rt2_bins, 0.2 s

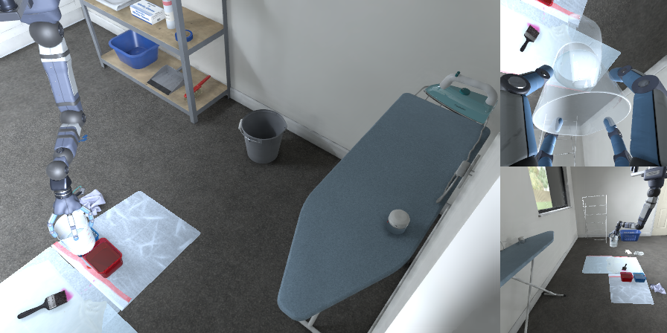R 457 -38 679, 39 -3 -92, 86 36 35, 115, tips 0 -69 146, 62 -1 146, 0 62 146, -63 -2 146. Base. Camera 1376 511 1994, -65 10 -76, 15 99 -1

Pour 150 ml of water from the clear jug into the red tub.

0 128 128 110 128 128 128 84 128 128 128 128 128 128 128 128 128 128 128 128 128 128 128
